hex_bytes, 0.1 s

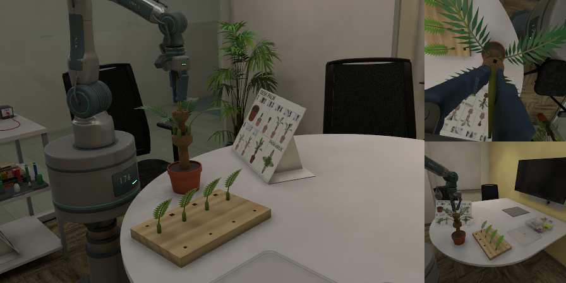R -132 320 1465, -1 100 1, -50 -1 87, 10. Base. Camera 652, -2 31 95, 100 5 0

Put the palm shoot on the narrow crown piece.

7FE7FF847800800800FF5800800800
